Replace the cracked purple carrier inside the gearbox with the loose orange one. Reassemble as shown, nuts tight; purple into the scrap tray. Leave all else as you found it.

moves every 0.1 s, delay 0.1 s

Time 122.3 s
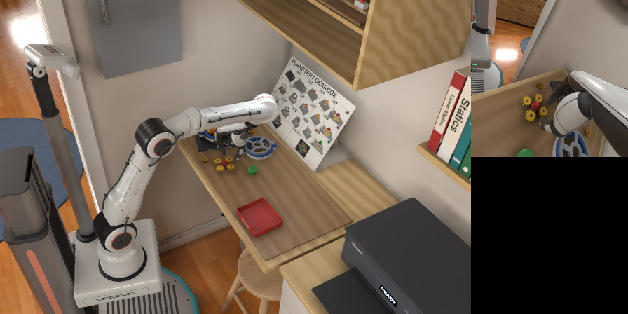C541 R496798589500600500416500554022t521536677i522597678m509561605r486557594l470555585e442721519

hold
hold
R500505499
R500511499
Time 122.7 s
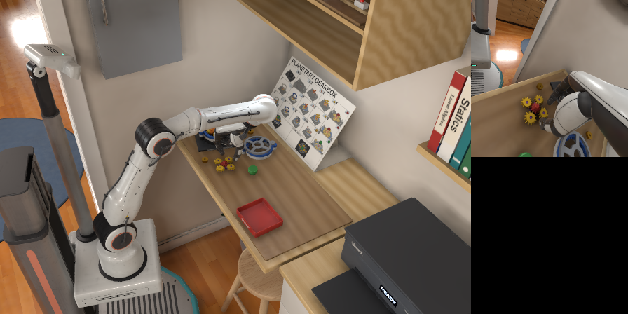C541 R496798589500600500416500554022t521536677i522597678m509561605r486557594l470555585e441721519

R500513499
R500510499
R500505499
hold
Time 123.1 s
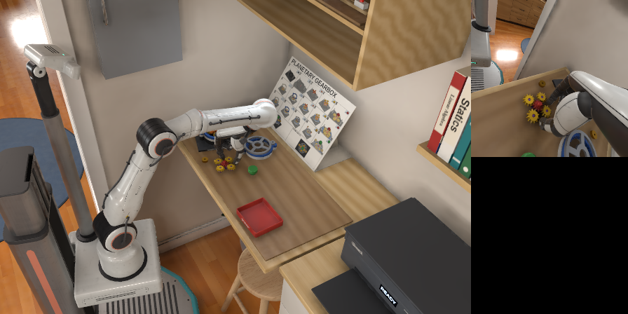C541 R496803589500600500416500554022t521536677i522597678m509561605r486557594l470555585e442721520

hold
Rt500506500i500495500
hold
Rt500506500i500494500
Rt500505500i500494500
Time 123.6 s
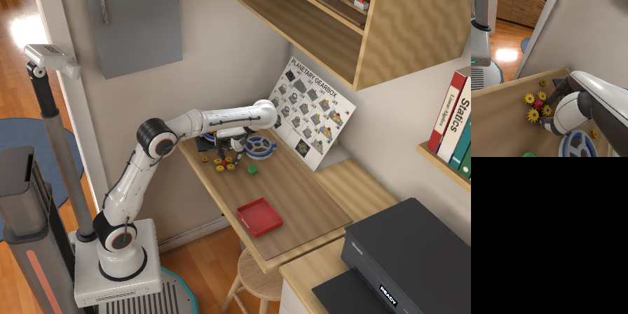C541 R496804589500600500416500554016t521540677i522594678m509561605r486557594l470555585e442722520

Rt500503499i500496499l501500499
Rt501506498i501492498m500500496r500501497l501501497
Rt501507497i501492497m500499495r500500496l501501496
Rt501509498i501492498m500500495r500500496l501501496
